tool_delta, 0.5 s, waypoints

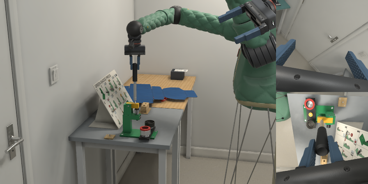R -21 451 2031, -1 100 0, -100 -1 -3, 26. L 274 138 1143, -91 40 -4, -22 -41 89, 110. Base. Camera 842, 0 28 96, 100 1 0

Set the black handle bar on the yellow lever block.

R502498514500500500475 L500499501500500500500 B500500500
